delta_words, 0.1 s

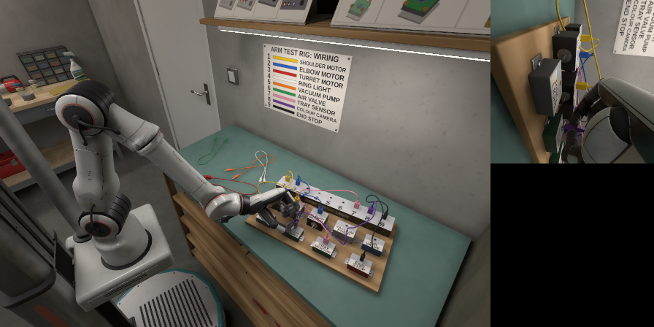R 133 673 531, 74 52 -42, 56 -14 82, 0, tips 24 52 154, 26 79 156, 9 64 89, -15 62 79, -32 59 72. Base. Camera 731, -4 60 80, 100 7 0

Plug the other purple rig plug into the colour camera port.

R left 1 down 5 tipaway 0t504521489i504481488m500500500r500500500l501500500 B500500500
